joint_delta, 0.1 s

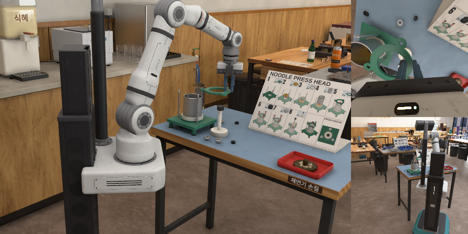R joints -35 18 96 0 66 -37, 482 295 209, 1 0 -100, 95 -30 1, 17. Torso joints 392. Base. Camera 49 -1415 656, 11 94 -32, 99 -11 3

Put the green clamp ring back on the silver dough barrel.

R441466538505500556483 B500500500
